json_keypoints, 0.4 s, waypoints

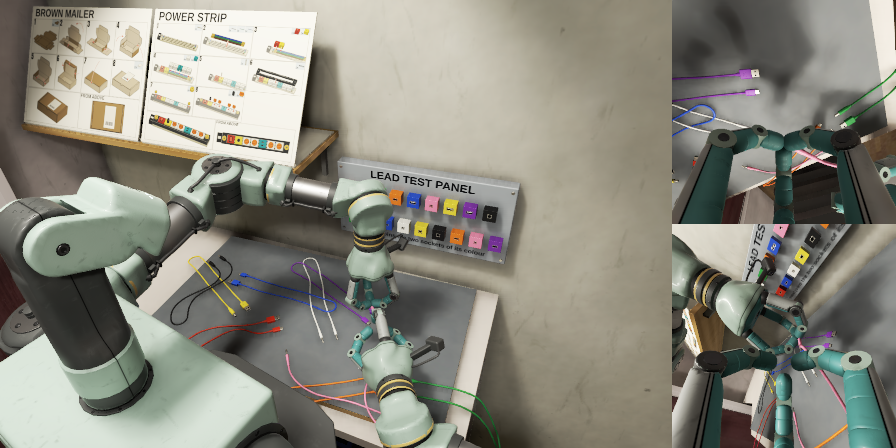R 445 -45 161, 74 67 -9, -6 -6 -100, 18, tips 0 -17 132, 15 9 132, -15 9 132. L 517 8 121, -7 -6 -100, 21 -98 4, 1, tips 0 8 132, 8 -4 132, -7 -5 132. Base. Camera -73 -357 799, 66 50 -56, 57 -82 -6
{"right": {"points": [356.5, -125.3, 171.1, 446.6, -44.3, 179.7, 444.2, -46.5, 141.6], "thumb": [0.0, -17.2, 132.5], "index": [14.7, 8.7, 132.3], "middle": [-14.7, 8.7, 132.3]}, "left": {"points": [525.4, 14.7, 240.2, 519.3, -2.1, 121.1, 514.8, 18.1, 120.3], "thumb": [0.0, 7.7, 131.8], "index": [7.5, -4.1, 131.7], "middle": [-7.5, -4.6, 131.9]}, "base": [0.0, 0.0, 0.000]}

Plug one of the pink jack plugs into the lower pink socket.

{"right": {"points": [355.3, -122.1, 170.5, 445.1, -40.7, 179.4, 442.6, -43.0, 140.5], "thumb": [0.0, -17.8, 132.5], "index": [14.8, 9.2, 133.0], "middle": [-14.9, 9.2, 133.0]}, "left": {"points": [525.5, 14.1, 240.5, 519.2, -1.9, 121.3, 514.9, 17.6, 120.6], "thumb": [0.0, 5.5, 130.5], "index": [4.5, -2.1, 129.7], "middle": [-3.8, -1.8, 129.3]}, "base": [0.3, 0.3, 0.000]}
